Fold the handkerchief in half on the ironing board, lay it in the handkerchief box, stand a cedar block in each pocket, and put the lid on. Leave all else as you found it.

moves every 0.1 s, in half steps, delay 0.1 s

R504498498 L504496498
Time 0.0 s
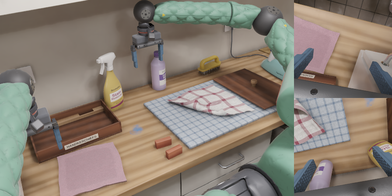C531 R491627534500600500412500453110e617591539 L412634405500600500412500453110e449596285

E490500
E465501
E431502
E401503
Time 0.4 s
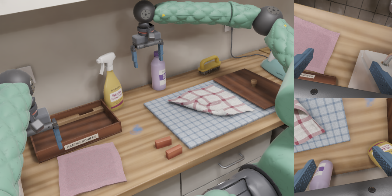C531 R491627534500600500412500453110e617591539 L412634405500600500412500453110e449596285

R503496500 E386503
E391503
E414503
E447502
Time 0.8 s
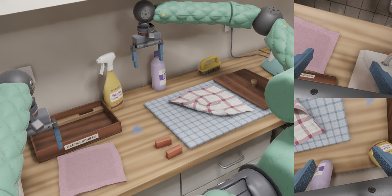C531 R491627534500600500412500453110e617591539 L412634405500600500412500453110e449596285

hold
hold
hold
hold
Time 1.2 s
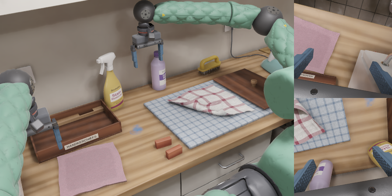C531 R491627534500600500412500453110e617591539 L412634405500600500412500453110e449596285

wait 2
B500498500
B500488500
B500472500
B500459501
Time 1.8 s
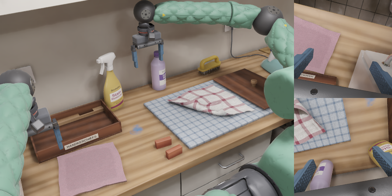C531 R492627535501600500412501453110e619591540 L413635405501600500412501453110e451596286

B500453501
L506494500 B500454501
R496498494 B500463500
B500477500
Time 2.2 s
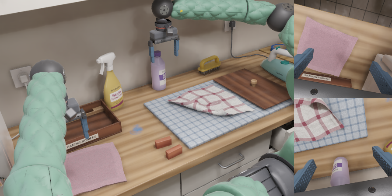C531 R511626545499600500412499453110e636591549 L432633415499600500412499453110e468595294

hold
hold
hold
hold
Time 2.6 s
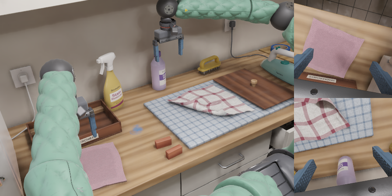C531 R513627546501600500412501453110e639591551 L434635416501600500412501453110e473596297

hold
hold
hold
hold
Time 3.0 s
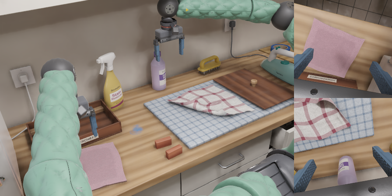C531 R515627547500600500412500453110e640591552 L436634417500600500412500453110e473596297

hold
hold
R518506494500508500500 L512498514502508501497
R530518485500518500495 L521504528502518501490
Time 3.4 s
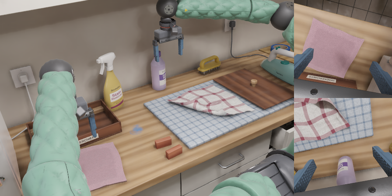C531 R514627546500600500412500453110e640591551 L435634417500600500412500453110e473596297

R548532475500532500500 L531512550502532501500
R562542465500542500494 L538516568504542502492
R574550459499550502500e561498510 L545518580506548502500
R575552456499552502496e560496506 L546516580508550501492e445520564
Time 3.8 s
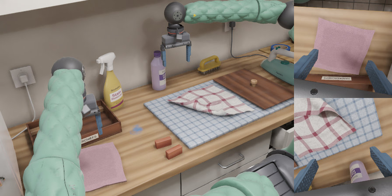C531 R524634541501600500403501474101e649591554 L441637428500600502403500474092e464601304

R578552455500554500500e557496504 L549518579506552500500e471476564
R580556454500556500495e557498504 L550518582506552500492e491436568
R581554458498554499500e553498503 L551516585507552499500e497428573
R582556454498556499500e555498499 L551520589508554497500e487448581
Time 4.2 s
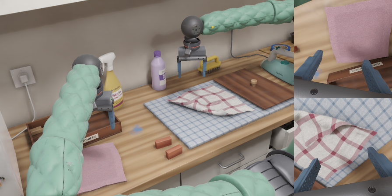C531 R539646531500600501401500514092e664589554 L451641445500600506401500512076e459596316

R575554456500552500497e548498499 L550522588508554497491e476470588
R569550460500550500500e545498497 L551522589508556497500
R558540466500542500500e536498498 L554520592508558497492
R542526477498528499500e520502500 L555520591506558496500
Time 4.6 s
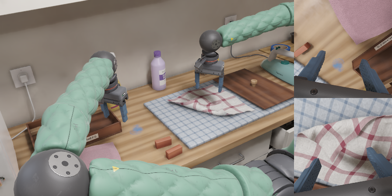C531 R556659522500600500414500552089e677587553 L462647465506599509414500551067e455587333

R525514487498514499500 L552518587506554496494
R511504494500506500500 L547516579506548496500
L539514562504540495497
L526508541503528497500
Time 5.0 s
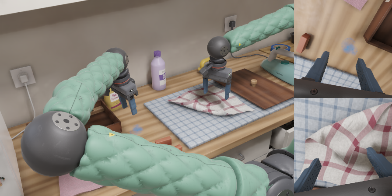C531 R562663519500600500423500563089e681587553 L472651483512599509441500581053e452582353

L518502525503516499500
hold
hold
L503496499500500500500
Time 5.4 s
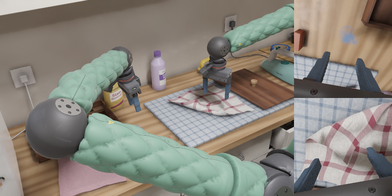C531 R561663519500600500423500563089e681586553 L476653490515599508453500588050e451581361

hold
hold
hold
R504496500 L503494497
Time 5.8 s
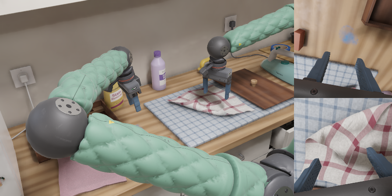C531 R562663519500600500423500563089e681587553 L476653490515599508453500588050e451581361

hold
R504496500
hold
hold
R506510502500502500494
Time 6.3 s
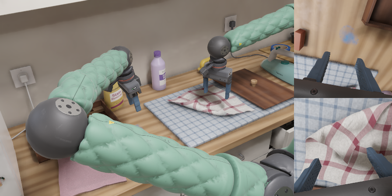C531 R562663519500600500423500563089e682587553 L476652490515599508453500588050e451580361

R509526508500504500485
R512540514498508499500 L504496500
R513548514498510499494
R513548514498508499500e496524514
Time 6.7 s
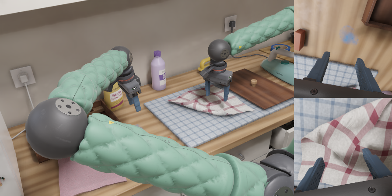C531 R563668521501600500425501566074e682589554 L476652490515599508453500588050e451580361

R511540511498506499500
R507528505500504500500
R504518500
hold
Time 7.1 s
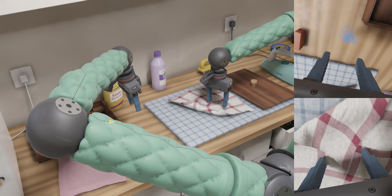C531 R565677524501600498428502569068e683593556 L476652490515599508453500588050e451580361

R503500499
hold
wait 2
R501498503500500500490
R497500507500500500490
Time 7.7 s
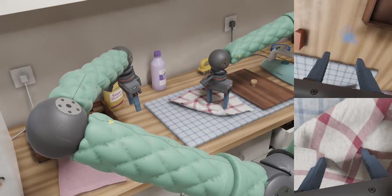C531 R565678523501600499428502569068e683594556 L476652490515599508453500588050e451580361

R494500508500500500490
R493500506500500500474
R495500507
R495498507500500500490
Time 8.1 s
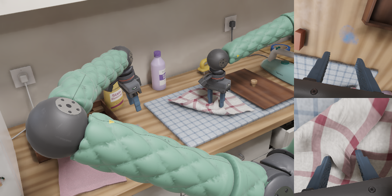C531 R563679525501600499428502569039e681594557 L476652490515599508453500588050e451580361

R495498507
R495498507500500500490
R493498506
R493498506500500500490
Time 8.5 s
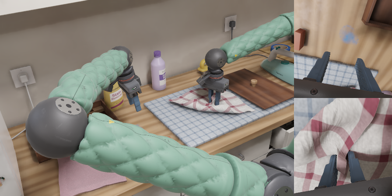C531 R561679527501600499428502569019e680595557 L476652490515599508453500588050e451580361

R495498507
R495496507500500500495
R494496508
R495498507e487502501
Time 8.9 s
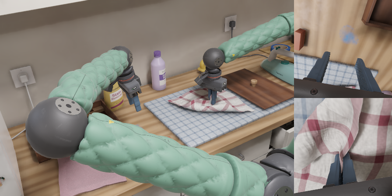C531 R560678529502600499428502569002e679595557 L476652490515599508453500588050e451580361

R497498503
hold
hold
hold
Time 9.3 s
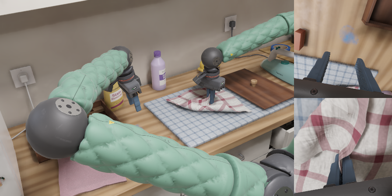C531 R559678529502600499428502569002e678594557 L476652490515599508453500588050e451580361

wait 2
R503482493501512503500
R502464486501524503500
R499454476502536501500
R497454466502548501500e485456479
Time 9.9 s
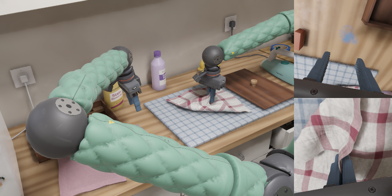C531 R559675528500600499434501575002e679592556 L476652490515599508453500588050e451580361

R498462458502556501500e483452473
R499472452500562500500e479454474
R499480450500564500500e474458474
R498482449500564500500e473456471
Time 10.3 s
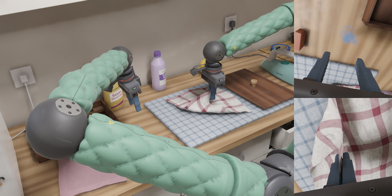C531 R557667518500600500475500597002e676578548 L476652490515599508453500588050e451580361

R497488451500562500500e471458470
R496490453500562500500e470458468
R494492452500562500500e466456466
R492498453500564500500e463458465
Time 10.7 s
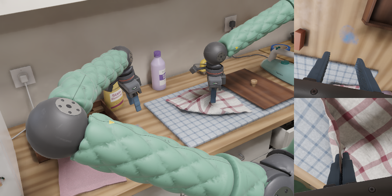C531 R556665509500600500516500599002e672570542 L476652490515599508453500588050e451580361

R488504456499562502500e456460464
R486508457499564502500
R483512458500564500500
R480518459500564500500
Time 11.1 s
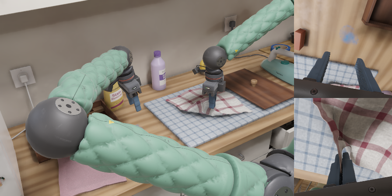C531 R554666499500600500560500580002e665560533 L476652490515599508453500588050e451580361

R480522459500562500500
R480524461500562500500e436464447
R480522461500562500500
R481520464499558502500
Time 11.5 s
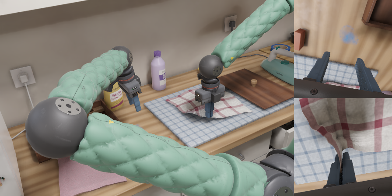C531 R549671491500600500590500544002e653551521 L476653490515599508453500588050e451580361

R484516471499546502500
R491510481500532500500
R498504490500516500500
hold
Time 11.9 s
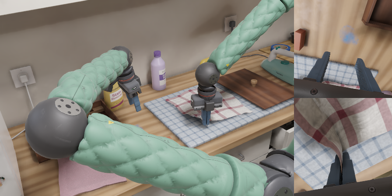C531 R545675485500600500599500511002e644545511 L476652490515599508453500588050e452580361

hold
hold
hold
hold
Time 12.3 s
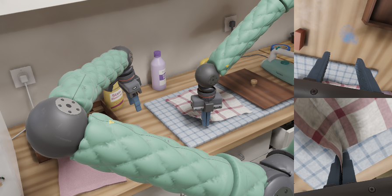C531 R544675484500600500600500509002e643545511 L476652490515599508453500588050e452580361

hold
R503496499
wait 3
R503496499500500500526
hold
R503494499
R503492497500500500523
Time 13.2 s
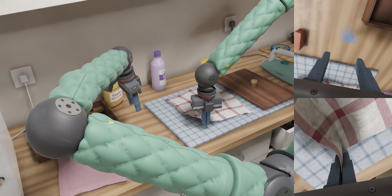C531 R544675484500600500600500509010e643545511 L476652490515599508453500588050e451580361

R503478493
R504462491502498501508
R513448499502486501500
R525442513500470500500
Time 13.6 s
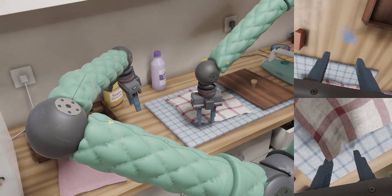C531 R545671483500600500600500510041e646543510 L476652490515599508453500588050e451580361

R536462537497454501500
R543486557500442500500 L506498502
R546500567500436500500 L515502506
R543500564500436500504e556560573 L528504510499502502500
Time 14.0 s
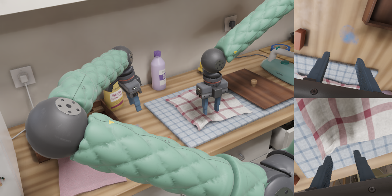C531 R551663490500600500592500540041e659549520 L477652490515599508453500588050e452580362

R544500560500438500500e553558564 L551506519498502504500
R544498560502438501505e555560560 L569510527498502506500
R544498564502436501500e558564557 L587514537497504507500
R546500565500436500500e557564550 L598518541496504509500e523466599
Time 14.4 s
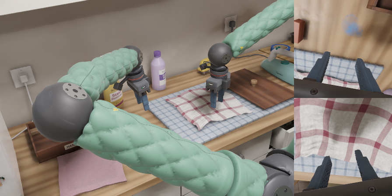C531 R561663506500600500558500582046e678565537 L488655495512599506454500589050e457571374

R544500564500438500500 L601520543496504509500e502500603
R542500561500438500500 L599520544497504507500e485528609
R542500561501436498500 L597520543497504507500e482540614
R543500562501436498503 L596518540497504507500e490538615
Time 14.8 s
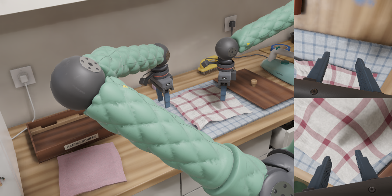C531 R571664520500600499514501599046e692577545 L510660505505600503457500590050e456573395

R543498562502438501500 L590516538498504506500e503528610
R541498557502444501504 L576512532498504504500e506524594
R534498543500454500500 L556508522498502504500e508518573
R522500529500468500500 L534506512499502502500
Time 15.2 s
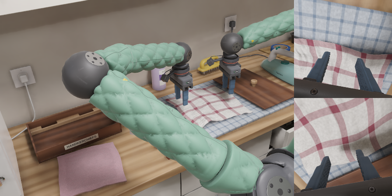C531 R579664533500600500470500596050e703587549 L527664513501600500460500592050e457577413

R510498513500484500500 L516502504
hold
L499496497500500500500
hold
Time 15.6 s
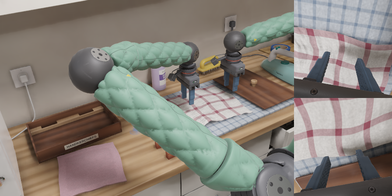C531 R582665536500600500460500592050e705589549 L530665514500600500461500592050e459577416

hold
hold
R499498497 L499498497
hold
hold
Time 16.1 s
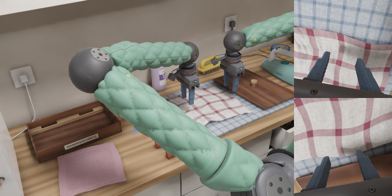C531 R581665536500600500461500592050e705589549 L530665514500600500461500592050e459577416

hold
R499508497 L501510498
R499522497 L500524500
R496538498500502500500 L499538502500502500500
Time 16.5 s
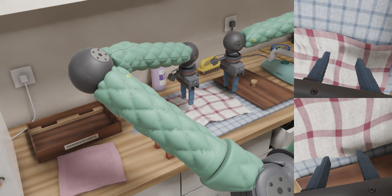C531 R581665536500600500461500592050e705589550 L530665514500600500461500592050e458577416

R496546498 L499546502
R497544497500502500500e481516514 L499544502500502500500
R499536497 L502534501
R500522496 L501524498
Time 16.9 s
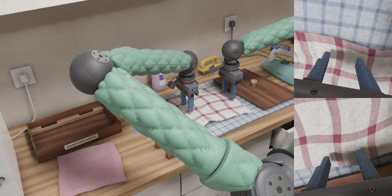C531 R580676536500600500462500592050e702593552 L530676515500600500462500593050e458580420

R502514496 L501514498
R501506498 L501506498
hold
hold
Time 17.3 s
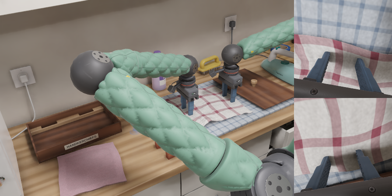C531 R580679536500600500462500592050e702594553 L530679515500600500462500592050e458581421

hold
R499500502500500500490 L499500502500500500490
R498500506500500500490 L498500506500500500490
R496500509500502500490 L496500509500500500490
R496500509500500500490 L496500509500500500490
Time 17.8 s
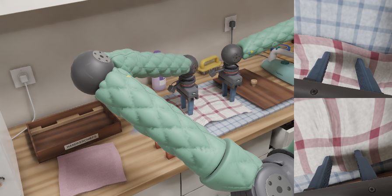C531 R580679537500600500462500592040e701594553 L530679516500600500462500592040e458581422

R497500507500500500490 L495500507501500498490
R498500506500500500490 L495500507501500498490e495518513
R497500507502500501490 L497500507500500500490e496516516
R496500509502500501490 L497500507500500500490
